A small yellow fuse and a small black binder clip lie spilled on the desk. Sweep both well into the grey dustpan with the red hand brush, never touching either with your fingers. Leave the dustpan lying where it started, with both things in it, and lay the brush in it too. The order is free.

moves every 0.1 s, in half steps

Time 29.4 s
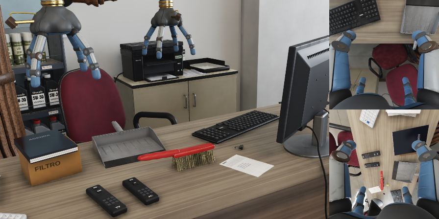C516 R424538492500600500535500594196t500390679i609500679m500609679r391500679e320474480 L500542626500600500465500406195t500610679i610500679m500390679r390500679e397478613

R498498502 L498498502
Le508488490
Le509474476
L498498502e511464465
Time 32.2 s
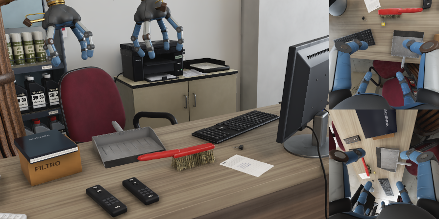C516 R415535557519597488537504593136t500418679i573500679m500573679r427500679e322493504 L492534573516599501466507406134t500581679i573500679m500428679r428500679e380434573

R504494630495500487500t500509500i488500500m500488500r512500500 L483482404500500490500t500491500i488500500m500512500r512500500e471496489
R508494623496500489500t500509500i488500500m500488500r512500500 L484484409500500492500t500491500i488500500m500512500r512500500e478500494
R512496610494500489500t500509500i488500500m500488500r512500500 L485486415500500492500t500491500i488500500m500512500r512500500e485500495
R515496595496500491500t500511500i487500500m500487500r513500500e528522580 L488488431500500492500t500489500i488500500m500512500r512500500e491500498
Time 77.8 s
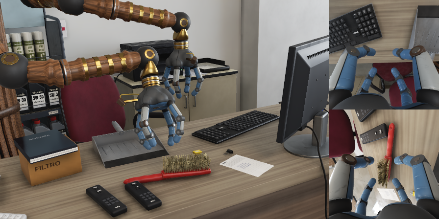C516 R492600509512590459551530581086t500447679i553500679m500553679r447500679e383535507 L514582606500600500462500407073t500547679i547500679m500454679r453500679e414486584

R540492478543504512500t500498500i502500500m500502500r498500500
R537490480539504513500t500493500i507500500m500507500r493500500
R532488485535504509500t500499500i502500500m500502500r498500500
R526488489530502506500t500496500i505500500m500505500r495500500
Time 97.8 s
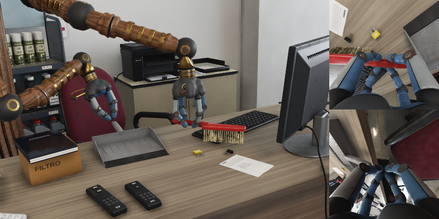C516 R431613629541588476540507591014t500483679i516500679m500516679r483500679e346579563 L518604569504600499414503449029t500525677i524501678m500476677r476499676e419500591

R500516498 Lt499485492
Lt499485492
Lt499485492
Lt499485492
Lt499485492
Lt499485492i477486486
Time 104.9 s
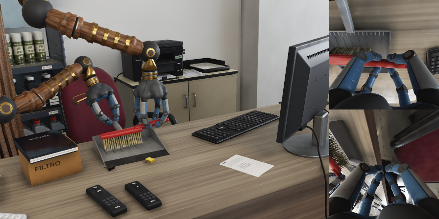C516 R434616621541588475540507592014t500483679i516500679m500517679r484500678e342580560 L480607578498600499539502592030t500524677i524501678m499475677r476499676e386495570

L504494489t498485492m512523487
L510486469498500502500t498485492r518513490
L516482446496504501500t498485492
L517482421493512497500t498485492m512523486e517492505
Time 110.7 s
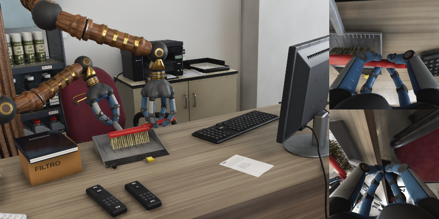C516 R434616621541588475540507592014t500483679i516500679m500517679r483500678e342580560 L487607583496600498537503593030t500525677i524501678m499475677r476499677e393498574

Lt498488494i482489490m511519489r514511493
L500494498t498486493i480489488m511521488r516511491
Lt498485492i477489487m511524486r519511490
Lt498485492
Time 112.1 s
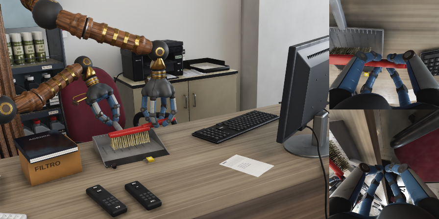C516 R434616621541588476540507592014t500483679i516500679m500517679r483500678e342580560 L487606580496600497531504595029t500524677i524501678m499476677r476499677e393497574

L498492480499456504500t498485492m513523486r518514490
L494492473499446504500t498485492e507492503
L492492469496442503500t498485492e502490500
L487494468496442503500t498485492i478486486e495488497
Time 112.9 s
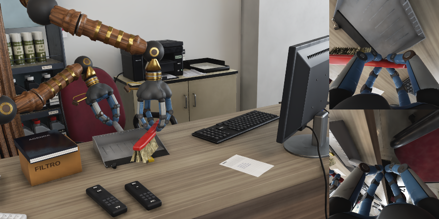C516 R434616621541588476540507592014t500483679i516500679m500517679r483500678e342580560 L484606565498600491447506585029t500524677i524501678m499476677r476499677e390493571

L483498444494442501500t498485492e484496493
L482498438496442501500t498485492e478498492
L478500431498442500500t498485492e474500491
L473504428498444500500t498485492e476506493
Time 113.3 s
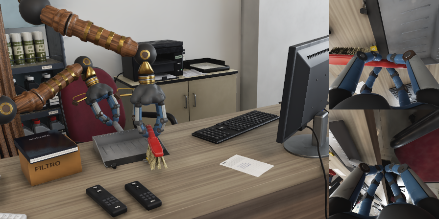C516 R434616621541588475540507592014t500483679i516500679m500517679r483500678e342580560 L479606550501600490416507554029t500524677i524501678m499476677r476499677e384492569

L478520443498456498500t498485492e483516497
Rr500500501 L485536466498474498500t498485492e497526505
L488538500496488499500t498485492e499524504
L486526529496496499500t498485492e490512500
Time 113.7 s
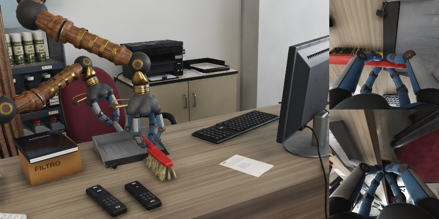C516 R434616621541588476540507592014t500483679i516500679m500517679r483501679e342580560 L476614545504599490408507537029t500525677i524501678m499476677r476499677e381497569

Rr501499500 L479510547t498485492e485500495
L473502557t498485492e482492493
Rr500499500 L470498563t498485492e484494493
L472494563t498485492m514523486e482492493
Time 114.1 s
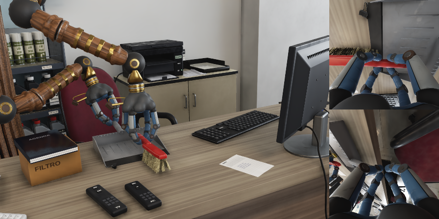C516 R434616621541588476540507592013t500484679i516500679m500517679r483501679e342580560 L471614557504599489408508537029t500525677i524501677m499476677r476499677e376495567

L472494563t498485491e482488493
L472494563t498485492e487490495
Rr500498499 L472498563t498485492e487498496
L471498561t498485492e491498498
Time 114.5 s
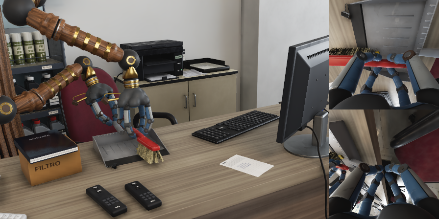C516 R434616621541588476540507592014t500483679i516500679m500517679r483501679e342580560 L465613571505599489408509537029t500525677i523501677m499476677r476499677e372492566

L482488540t498485492e493490497
L493472514t498485492e495486497
L496466489t498485491e497482496
Rr500499500 L497470474t498485491e491482496
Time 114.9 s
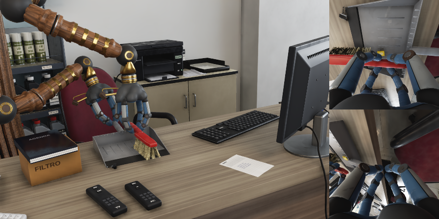C516 R434616621541588475540507592014t500483679i516500679m500517679r483500678e342580560 L463608573504599489408508537029t500524677i524501677m499476677r476499677e370489565

L498480478t498485491e498492498
Lt498485492e500498500
Lt498485492
Rr500499501 Lt498485492
Lt498485492
Lt498485492
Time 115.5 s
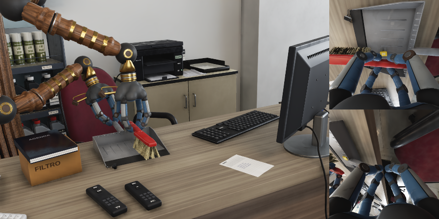C516 R434616621541588476540507592014t500483679i516500679m500517679r483500679e342580560 L463607571504599490408507537029t500524677i524501677m499476677r476499677e369488564

L495496493t498485492
L485496476498504498500t498485492
L475496456495510497500t498485492e476496495
L469496439495514497500t498485492e476494495
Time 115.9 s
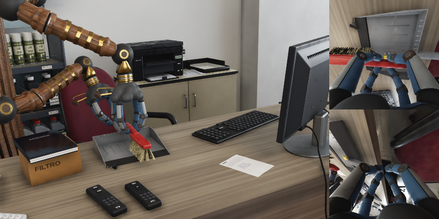C516 R434616621541588475540507592014t500483679i516500679m500517679r483500679e342580560 L459607564504599488410509542029t500524677i524501677m499476677r476499677e365488564

L465494429495516497500t498485492e474496495
Rr501500499 L465494429493516497500t498485492e473496495
L465496429493514497500t498485492e473498495
L469498429494514499500t498485492e481502498
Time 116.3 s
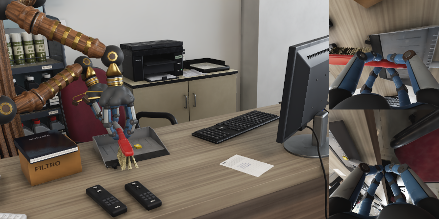C516 R434616621541588476540507592014t500483679i516500679m500517679r484500679e342580560 L452606548504599485415511552029t500524677i524501677m499476677r476499677e358487562

L472502430494514499500t498485492e485506499
Rr499500500 L477510437494512499500t498485492e496510501
L482520453494508499500t498485492e500516502
L491530477t498485492e511524504
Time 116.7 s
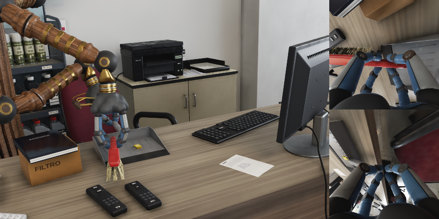C516 R434616621541588476540507592014t500483679i516500679m500517679r484500678e342580560 L447610535502598483419512558029t500524677i524501677m499476677r476499677e356489563

L498534498496502499500t498485492e513528505
L499526506t498485492e511520504
Rr500500501 L496514513500500498500t498485492m514524485e504512501
L494504530504500499500t497485492e500502500
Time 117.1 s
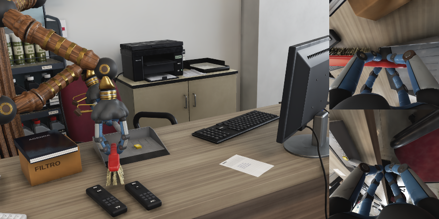C516 R434616621541588476540507592014t500483679i516500679m500517679r483500679e342580560 L447615536503598482420513558029t500525677i524501677m499476677r476499677e356493563

L491498545506500501500t497485492
L490496553507500503500t497485492
L489494557507500503500t497485492
L490492561506498501500t497485492
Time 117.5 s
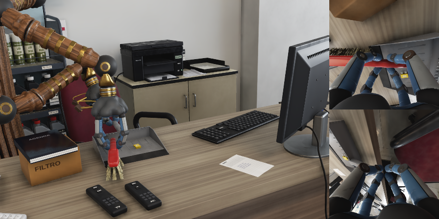C516 R434616621541588476539507592014t500483679i516500679m500517679r484502679e342580560 L445614548502599487420509559029t500525677i524501677m499476677r476499677e354492563

Rr500498500 L490490563t497485492m514523486e496496499
Rr500497499 L490494561504500501500t497485492e502496500
L488498560t497485492r519514489e500500500
L489502557t497485492e498504500
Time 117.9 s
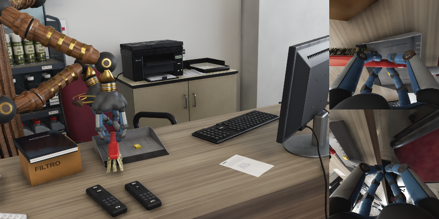C516 R434616621541588476540507592014t500483679i516500679m500517679r483501678e342580560 L444613560502599488419508559029t500525677i523501677m499476677r476499677e352490563

Rr499497500 L490494543t497485492e500500500
L497476515t497485492e500486498
Rr500497500 L500466492t497485492e502482498
Rr500498500 L504466479502500500500t497485492e500484498
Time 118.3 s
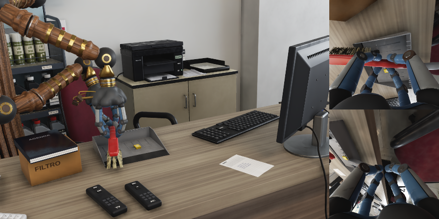C516 R434616621541588476540507592014t500483679i516500679m500517679r483499679e342580560 L443609563502599489419508559029t500525677i524501677m499476677r476499677e351488562

L502476479502500500500t497485492e506488499
L500488488t497485492
L500494500500500500500t497485492
Rr500500501 Lt497485492
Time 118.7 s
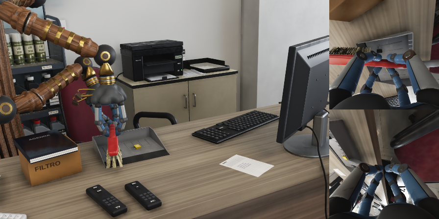C516 R434616621541588476540507592014t500483679i516500679m500517679r483499679e342580560 L444606560502600492419506559029t500525677i524501677m499476677r476499677e351486562

Lt497485492
Lt497485492
Rr500501500 L500498502498502500500t497485492
L516498509498512500500t497485492
L536496517498526500500t497485492
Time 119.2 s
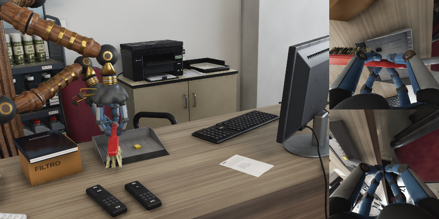C516 R434616621541588476540507592014t500483679i516500679m500517679r483500679e342580560 L446606561501600492424506564029t500525677i524501677m499476677r476499677e352487562

L556496523500540500500t497485492
L569496527500548498500t497485492e572522512
L574494524498554498500t497485492e581522516
L575494518498556500500t497485492e582520520
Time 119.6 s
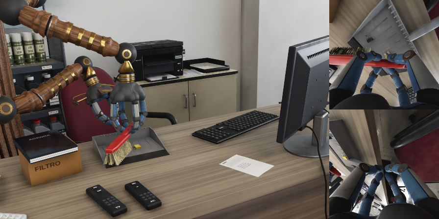C516 R434616621541588476540507592014t500483679i516500679m500517679r483500679e342580560 L462606566498600493453505588029t500524677i524501677m499476677r476499677e366492564

L574494512500556498500t497485492e576520521
L568496505500554498500t497485492e568520523
L563496498500554498500t497485492e568522525
L560498494500556498500t497485492e567522527
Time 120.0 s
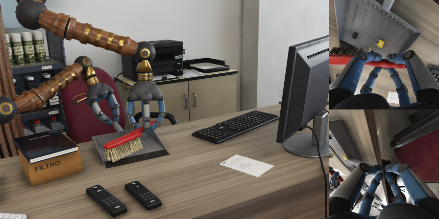C516 R434616621541588476540507592014t500483679i516500679m500517679r483500679e342580560 L475606566496600496489504599029t500524677i524501677m499476677r476499677e381496569

L555500487498556498500t497485492e558516527
L550500484497554496500t497485492e554516526
L538510484498546498500t497485492e544518526
L524520489498534498500t497485492e537522523
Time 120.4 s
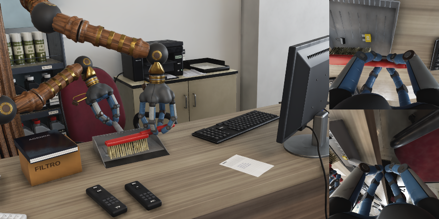C516 R434616621541588476540507592014t500483679i516500679m500517679r483500679e342580560 L487608562495600498532504595029t500524677i524501677m499476677r476499677e392500574

L507526505498520498500t497485492e517520515
L491524524t497485492e503516505
L481514538t497485492e494508499
L475504548t497485492e489502494
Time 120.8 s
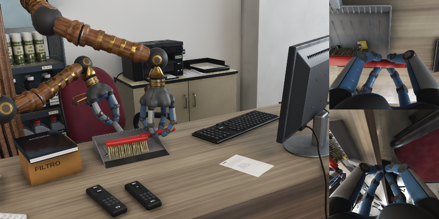C516 R434616621541588476540507592014t500483679i516500679m500517679r483500679e342580560 L486612568496600497538504593029t500525677i523501677m499476677r476499677e392503575

L473504550t497485492e489502494
L476500552t497485492i479486487e487500495
L476500552t497485492e489502496
L477498549t497485492e493502497
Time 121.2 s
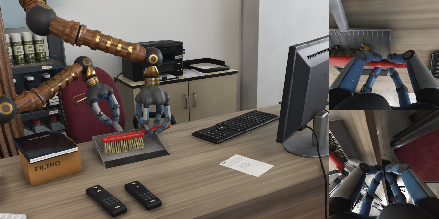C516 R434616621541588476540507592014t500483679i516500679m500517679r483500679e342580560 L481613579496600497537505593029t500525677i524501677m499476677r476499677e388502573

L487484525t497485492e495496497
L499470494t497485491e502488498
L511472465t497485492i478486487e511490502
L521482451t497485492e522496508
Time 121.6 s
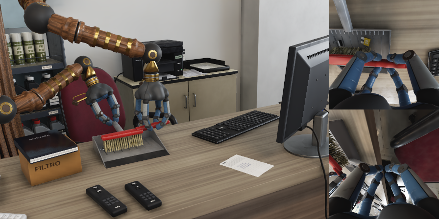C516 R434616621541588475540507592014t500483679i516500679m500517679r483500679e342580560 L482608576496600497537504593029t500524677i524501677m499476677r476499677e386500572

L519490451t497485492e524498509
L514492460t497485492e522500510
L508492478t497485492e520502508
Lt497485492e513502505
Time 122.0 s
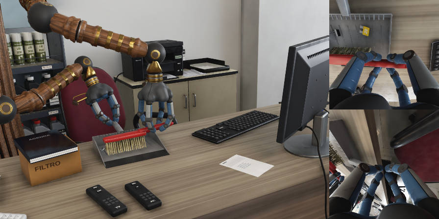C516 R434616621541588476540507592014t500483679i516500679m500517679r483500679e342580560 L485607569496600498537503593029t500524677i524501677m499476677r476499677e389500573

Lt497485492
L498498500t497485492
L500498500500500502500t497485492
R494498509 L498508500t497485492
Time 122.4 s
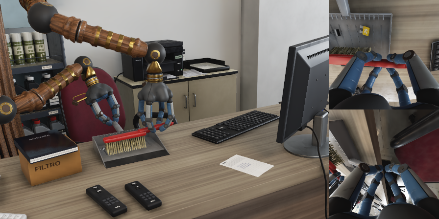C516 R434616621541588476540507592014t500483679i516500679m500517679r483500679e342580560 L485608569496600498537503593029t500524677i524501677m499476677r476499677e389500573

R490496520 L498518502t497485492
R488496523 L498520502t497485492
R491496518 L498514502t497485492
R494496511 L498508500t497485492
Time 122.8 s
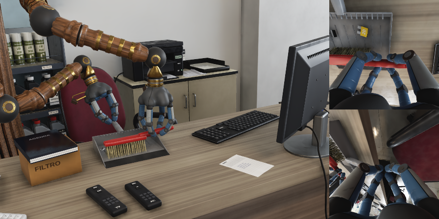C516 R432615626541588475540507592014t500483679i516500679m500517679r483500679e344579562 L485612569496600498537503593029t500524677i524501677m499476677r476499677e390503574

L498506500t497485492
Lt497485492
Lt497485492
Lt497485492
Lt497485492
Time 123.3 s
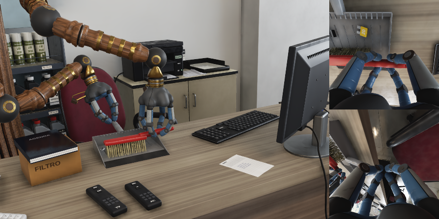C516 R432615626541588475540507592014t500483679i516500679m500517679r483500679e344579562 L485612569495600498537504593029t500525677i524501677m499476677r476499677e391503574

Rt500498500i502500500m500502500r498500500 L496504499t498488494i481491490m508520489r516508492
Rt500492500i508500500m500508500r493500500 Lt499495498i493496497m504507497r506504498e505500503
Rt500487500i513500500m500513500r487500500 L496504501t500501500i501500500m500499500r499500500
Rt500488500i514500500m500513500r487500500
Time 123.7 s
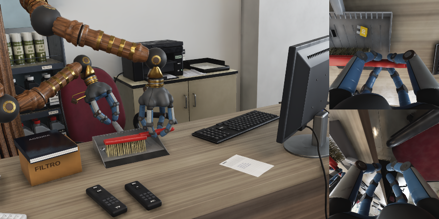C516 R432615626541588475540507592032t500474679i525500679m500525678r475500679e344579562 L485612569495600498537504593031t500526678i524503677m498475677r474498677e391503574

Rt500492500 Lt500501499i502499500m501498500r499501499
Ri505500500 Lt500502499i503498500m502497500r498501499
Lt500505500i507498500m502493500r495501500
Lt500514501i516497501m502485501r486502501
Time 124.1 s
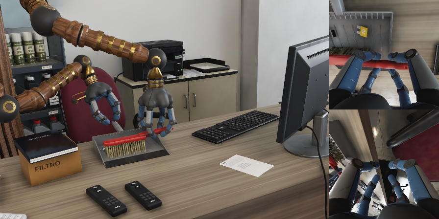C516 R432615626541588476540507592044t500468679i532500679m500531678r468500679e344579562 L485613569495600498537504593040t500530677i529501677m499471677r471499677e391503574

Lt500516502i519498501m501484501r483502502
L498498500t500510501i512499501m500489501r489501501
Lt500503501i505500501m500495501r495500501
hold
R498496502 L498496502t500503500i503500500m500496500r496500500
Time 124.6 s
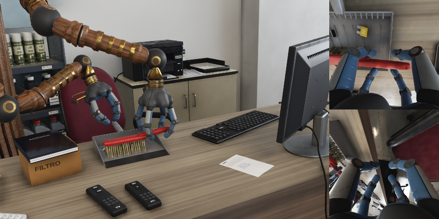C516 R432615626541588476540507592044t500468679i532500679m500531678r468500679e344579562 L484613569495600498537504593066t500543679i544500679m500457679r457500678e391503574

R498478502 L498482502t500504500i503500500m500496500r496500500
R497456505t500498500i502500500m500503500r498500500 L500464502t500502500i501500500m500498500r498500500
R495436505t500496500i504500500m500504500r496500500 L500436500t500506500i506500500m500494500r494500500e498466490
R495426507t500498500i502500500m500502500r498500500 L498418500t500503500i503500500m500497500r497500500e495454487
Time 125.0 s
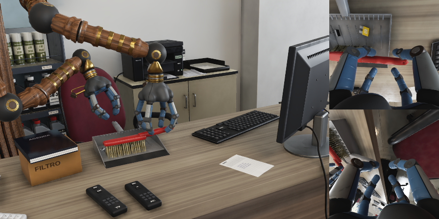C516 R432606627542588476539507592048t500466679i533500679m500533678r467500679e348578562 L485605569495600498537504593073t500546679i546500679m500454679r454500678e389499573

R499442504t500494500i506500500m500506500r493500500 L498430500t500508500i508500500m500492500r492500500e494464491
R498466502t500490500i511500500m500511500r489500500e514492509 L498456502502500500500t500511500i511500500m500489500r489500500e502478498
R501474504t500488500i513500500m500513500r487500500e494500522 L498468502t500515500i515500500m500485500r485500500
R501474506500500500500e477508537 L498468502
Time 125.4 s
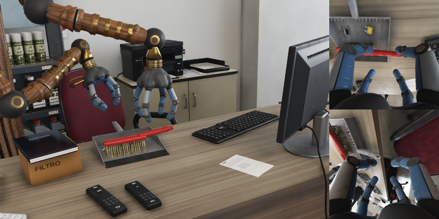C516 R432597627541588476540507592067t500456679i543500679m500543678r457500679e351576565 L485594569496600498537503593098t500559679i558500679m500442679r442500678e387492570

R498478502e462512544 L498468500
R496480499e460512545 L498470500
R498478498e467508541 L498470500
R498480500t500496500i504500500m500504500r496500500e473506540 L498470502t500504500i505500500m500495500r495500500
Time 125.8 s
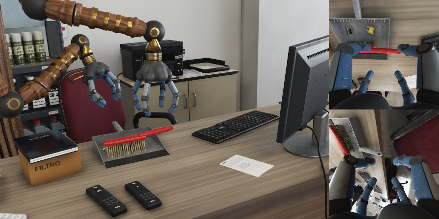C516 R432592627541588476539507592076t500453679i548500679m500548678r452500679e343579575 L485588569496600498537503593109t500565679i564500679m500436679r436500678e387488569

R498478500t500490500i510500500m500510500r491500500e475502538 L500472502t500510500i510500500m500490500r490500500
R498478500t500489500i511500500m500511500r489500500e477500537 L500476500i510500500
R498478500e481498536 L498476500
R498478500e483498536 L496476501m500497500
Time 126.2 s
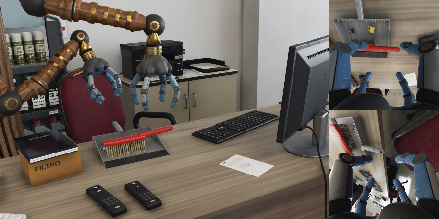C516 R432587627541588476539506592097t500442679i558500679m500558679r442500679e338579583 L485582569496600498537503593128t500574679i574500679m500427679r427500678e386485569

R498476500e485496536 L498476500i501500500
R498476500e488494533 L498476500
R498476500t500496500i504500500m500504500r497500500e489494535 L498476502
R498470500t500494500i506500500m500506500r495500500e486490544 L498478502
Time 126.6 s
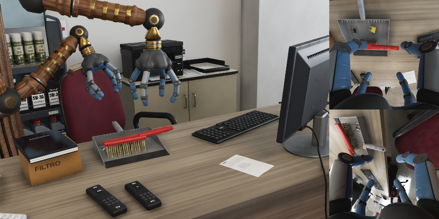C516 R432582627541588476539506592100t500440679i560500679m500560679r440500679e335578590 L485577569496600498537503593129t500575679i575500679m500425679r426500678e386482568

R498470502t500495500i505500500e486488544 L498480500
R498480502e495492527 L498486500
hold
hold
